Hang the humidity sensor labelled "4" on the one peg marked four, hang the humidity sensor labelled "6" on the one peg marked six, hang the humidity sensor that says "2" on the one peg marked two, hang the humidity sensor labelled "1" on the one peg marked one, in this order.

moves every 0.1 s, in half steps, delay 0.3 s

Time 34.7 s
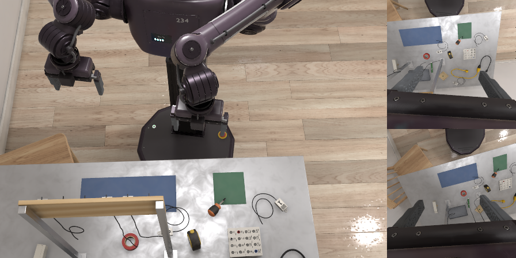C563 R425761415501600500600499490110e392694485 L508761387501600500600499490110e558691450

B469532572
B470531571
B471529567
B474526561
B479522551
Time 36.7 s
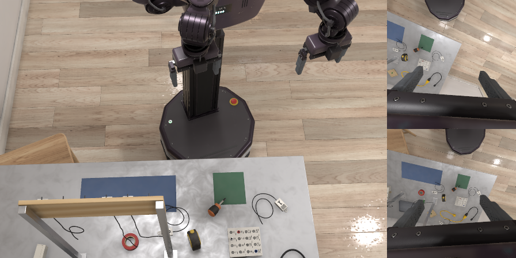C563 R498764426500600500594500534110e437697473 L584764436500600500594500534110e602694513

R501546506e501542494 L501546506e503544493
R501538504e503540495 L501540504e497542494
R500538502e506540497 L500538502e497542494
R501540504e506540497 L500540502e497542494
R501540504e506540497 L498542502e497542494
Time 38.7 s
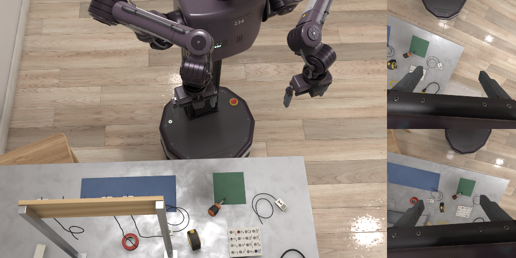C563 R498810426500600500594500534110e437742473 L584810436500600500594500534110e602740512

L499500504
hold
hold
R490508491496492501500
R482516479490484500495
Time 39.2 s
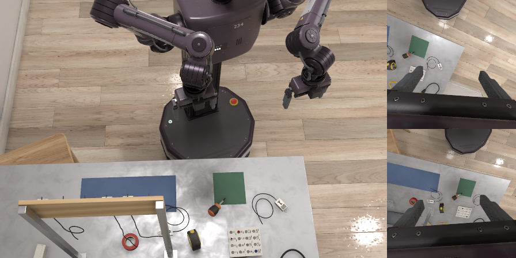C563 R498811426500600500594500534110e437744473 L584811436500600500594500534110e601741513

R472526464484474499500
R462534452478466500491
R454538443474458500500
R451534437470454503489
R451526437468454505500
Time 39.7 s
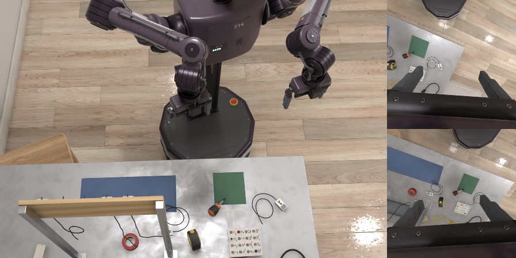C563 R492817418501599489586505551108e431747473 L584811436500600500594500534110e602741513

R452518441467454509495
R454510443465454512500 L503500504
R456502444466456516495
R457494446466458518500
R457488446465458520494
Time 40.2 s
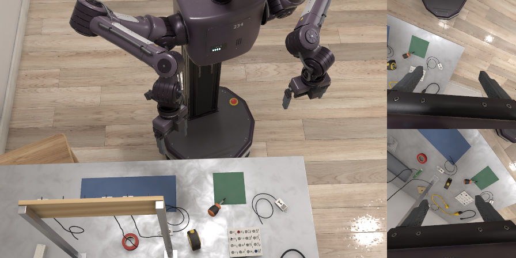C563 R478824401506592463556528578092e417757476 L584811436500600500594500534110e602741513

R459482448465460524500
R461474450466462528494
R464468451464464530500
R466464455464466530494
R467460457467468534500
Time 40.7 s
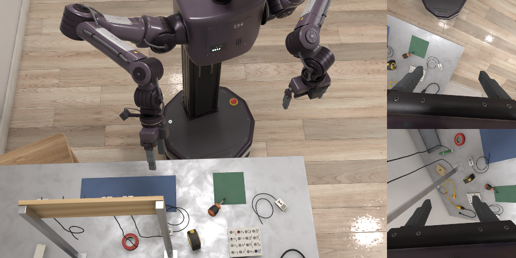C563 R467820385508578439515560579075e408767480 L584811436500600500594500534110e602741513

R467458459467470536494
R471456460466472538500
R473456462466474540492
R472456464468478542500
R472456466468480542494
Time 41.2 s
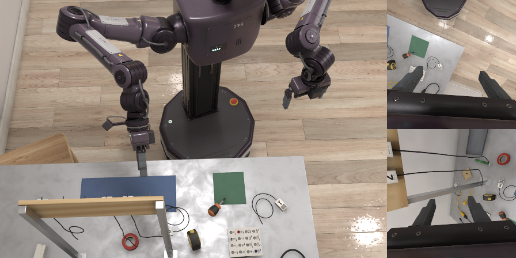C563 R458810373508558419471579554063e403774485 L584811436500600500594500534110e602741513

R473458470469482544500
R474462476469484546497
R474464480471486547500e503488518
R475466484472486549500e505484517
R476472490472488549500e505486517
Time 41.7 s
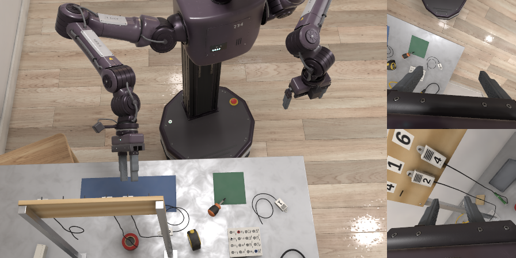C563 R450799363505535407432569523046e402774489 L584811436500600500594500534110e602741513

R475474496474492549500
R476476500476494551500
R480474503476494551500
R487472506479496546500
R491470508482498537500
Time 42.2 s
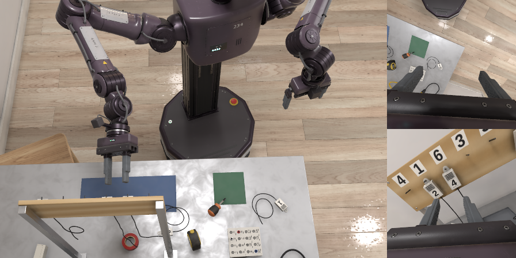C563 R442792360503514401406533502046e404770495 L584811436500600500594500534110e602741513

R497476507488498528500
R499482506493498519500
hold
R501496504498500502500
hold
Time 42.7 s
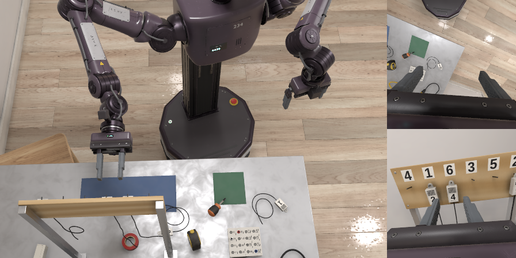C563 R440786360503501400400501497046e406766498 L584811436500600500594500534110e602741512

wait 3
R503496506
hold
R501496506
hold
hold
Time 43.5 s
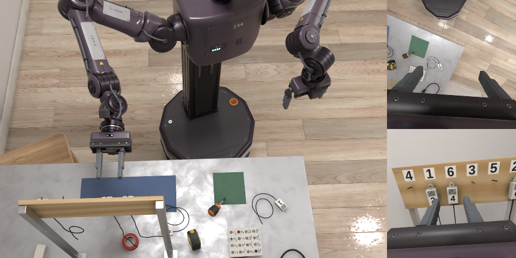C563 R440785361503500400400500497046e406766499 L584811436500600500594500534110e602741512

R502502488496500499500
R501506467494500499500
R500510449494500501500
R503508443492498499500e493532434
R502504451494500499500
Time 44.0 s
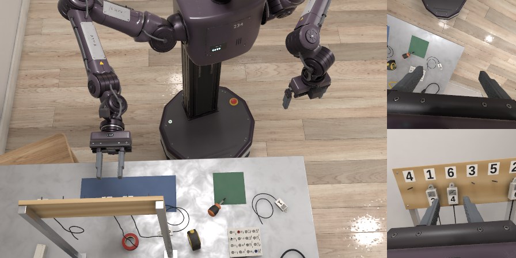C563 R440786359503498400400500497046e405768494 L584811436500600500594500534110e602741512

R501498467
R501492482
R503494491
R502496498
hold
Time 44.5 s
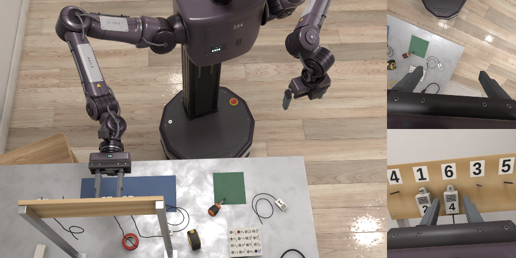C563 R440787345503494400400500497046e403774482 L584811436500600500594500534110e602741513

hold
R503498504500500500460
R503496504500500500460
R503496504500500500460
R501498504498500500460
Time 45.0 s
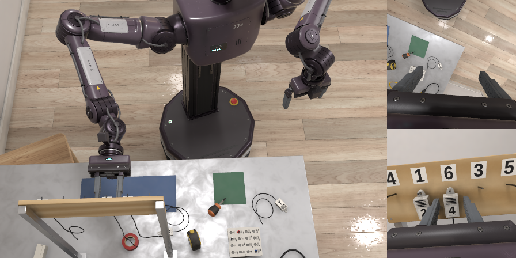C563 R440787344503494400400500497046e403775482 L584811436500600500594500534110e602741513

hold
hold
hold
hold
hold
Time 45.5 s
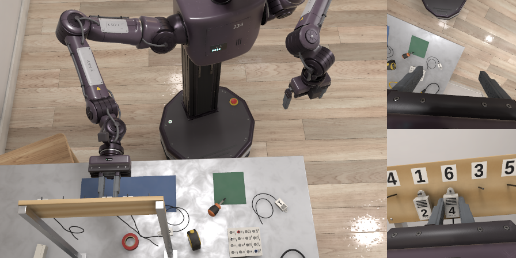C563 R440787344503493400400500497026e403775481 L584811436500600500594500534110e602741513

hold
hold
hold
hold
R500496514
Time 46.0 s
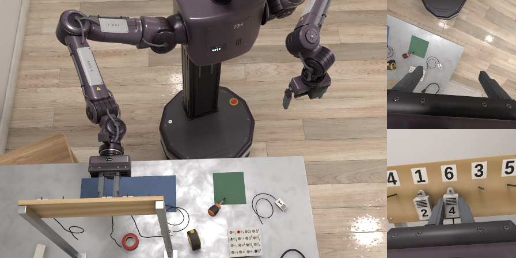C563 R440787344503493400400500497026e403775481 L584811436500600500594500534110e602741513

R500494522
R501494530
R502492534
R503490544
R508488551502500500500
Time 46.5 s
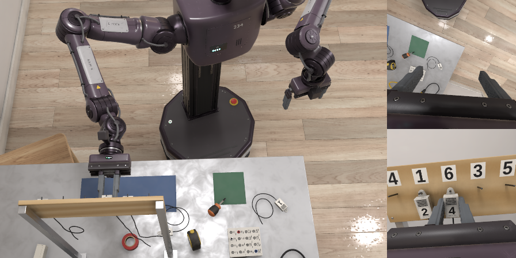C563 R440787346503494400400500497026e403773485 L584811436500600500594500534110e602741513

R538490545506500501500
R570494533509500503500
R590498520511500502500
R595500511512498500500e510498452
R584500503510498500500e519490444
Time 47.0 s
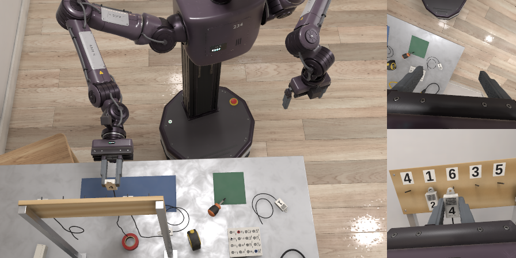C563 R445785357503497400400500497026e405769492 L584811436500600500594500534110e602741513

R568498497508500501500
R540500487
R517500479
R505500481
R502498489
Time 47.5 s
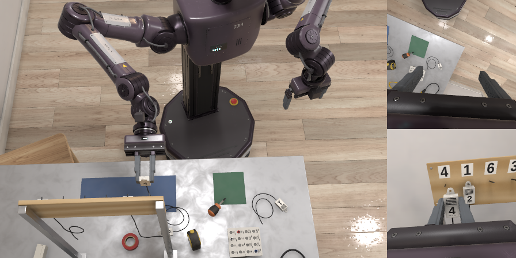C563 R467785357504506400400499496026e409766479 L584811436500600500594500534110e602741512

R501498494
R501498496
R501498496
R501498496
hold
